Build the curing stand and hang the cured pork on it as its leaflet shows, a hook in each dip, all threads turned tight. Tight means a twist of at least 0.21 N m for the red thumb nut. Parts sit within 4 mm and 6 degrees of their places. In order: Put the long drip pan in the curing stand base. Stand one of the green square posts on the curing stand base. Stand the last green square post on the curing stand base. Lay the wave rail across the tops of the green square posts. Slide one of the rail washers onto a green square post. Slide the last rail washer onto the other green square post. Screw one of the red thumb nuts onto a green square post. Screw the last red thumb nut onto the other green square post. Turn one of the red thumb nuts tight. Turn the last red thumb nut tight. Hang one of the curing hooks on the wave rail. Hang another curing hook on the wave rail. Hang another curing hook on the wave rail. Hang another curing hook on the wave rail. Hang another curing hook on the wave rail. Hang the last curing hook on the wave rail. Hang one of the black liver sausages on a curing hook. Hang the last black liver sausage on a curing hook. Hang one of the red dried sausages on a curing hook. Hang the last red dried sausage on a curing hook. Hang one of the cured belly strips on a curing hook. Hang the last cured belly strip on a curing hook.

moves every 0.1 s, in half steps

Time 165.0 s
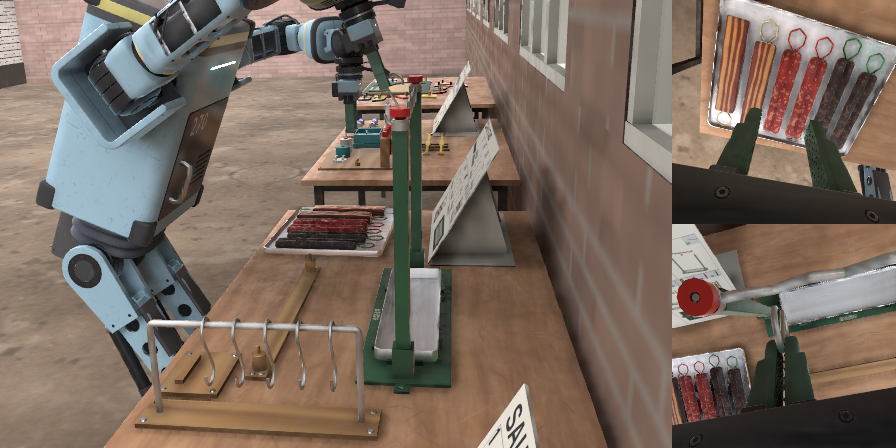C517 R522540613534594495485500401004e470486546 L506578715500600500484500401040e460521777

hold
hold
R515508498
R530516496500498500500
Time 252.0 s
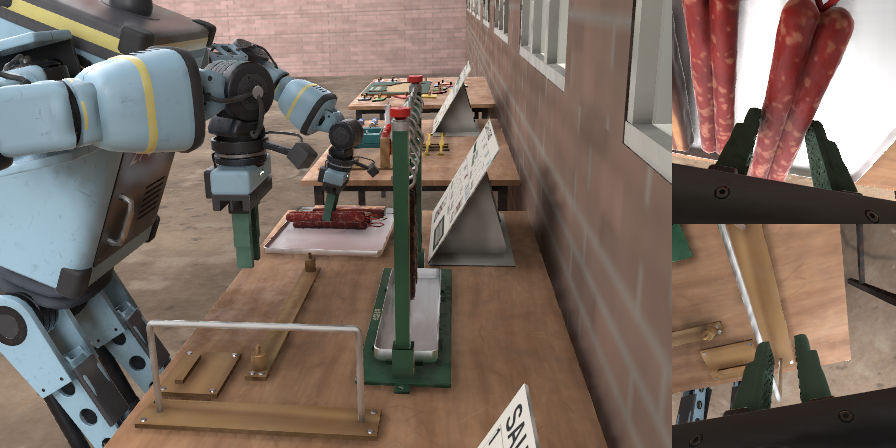C517 R469579471501600499485499401020e405525427 L490628696478597505480500402040e441534713

L502474462498500494500
L501488476
hold
hold
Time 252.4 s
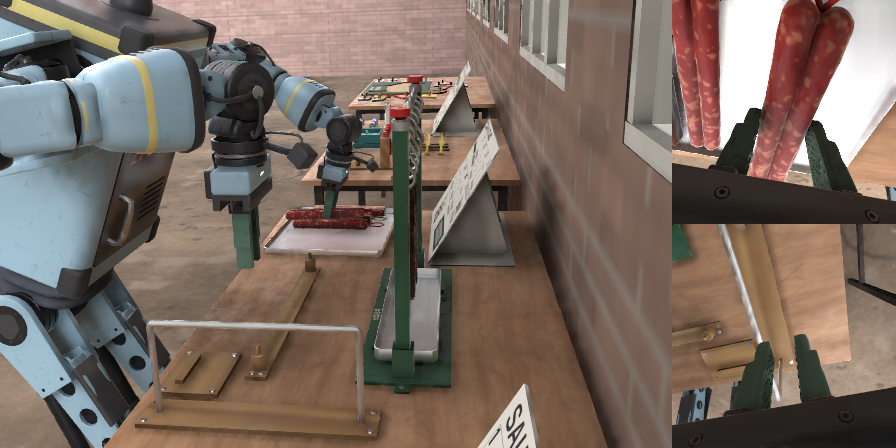C517 R469579471501600499485499401020e405525427 L490626692480598504480500402040e439533714

hold
L501490474500500496500
L504478448500500492500
L505466424499500488500
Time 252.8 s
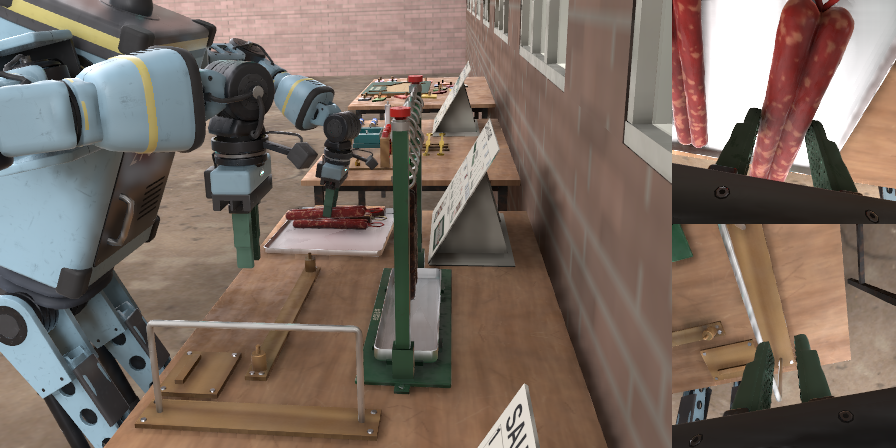C517 R469579471501600499485499401020e405525427 L490623685484599504480500402040e439533714

L504460410497500486500
L506460402497498486500
L508462400497498486500
L508466398495500482500
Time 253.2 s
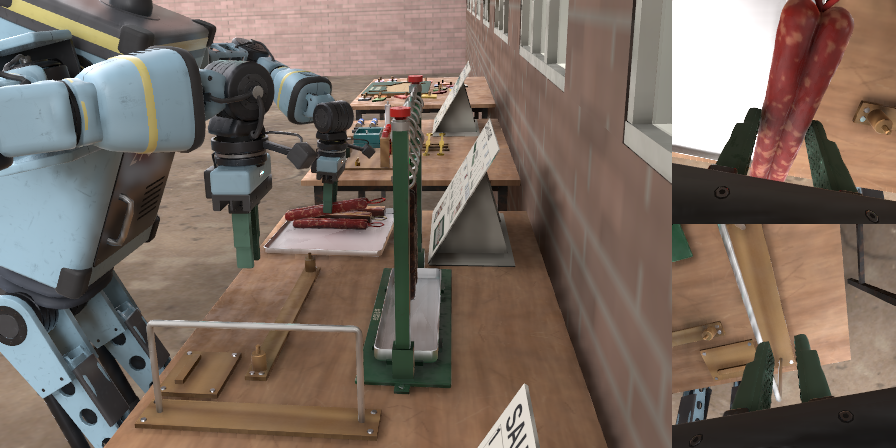C517 R469579471501600499485499401020e405525427 L491614664495600502481501402040e442532713

L510468396495500480500
L510474396495500478500
L512480393495500474500e559500472
L514484393495500472500e569498463
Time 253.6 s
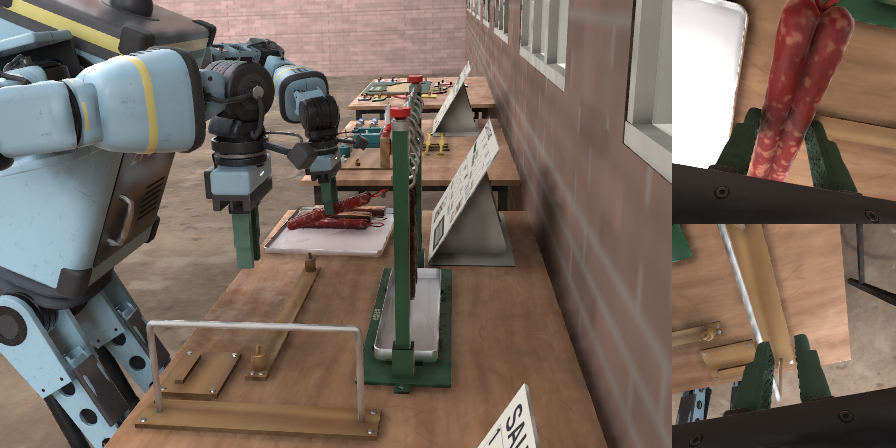C517 R469579471500600499485499401020e405525427 L493610641512599499481501402040e452533708

L515488391495500470500e576504455
L515494391495500468500e580514447
L515498391493500468500e583522432
L517500391493500466500e583530420
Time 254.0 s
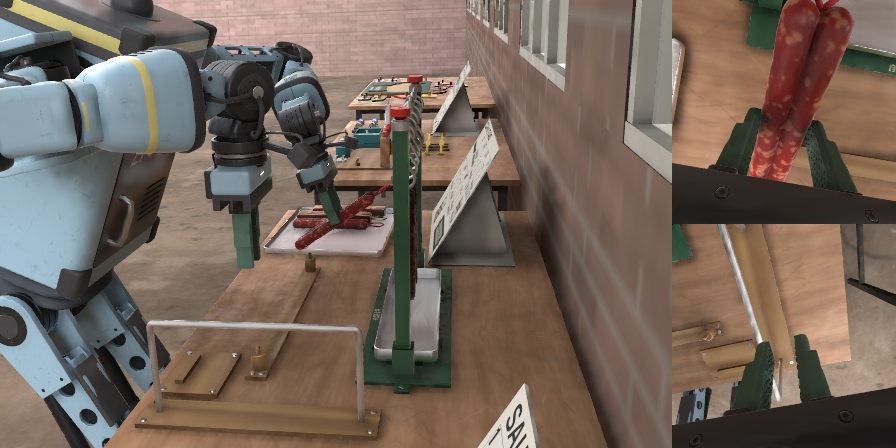C517 R469579471500600499485499401020e405526427 L496608617535594495481502402040e470535696

L520500393492498464500e578538411
L517498391492498462500e574542399
L518494393492500462500e564546393
L518488397492500462500e553542390
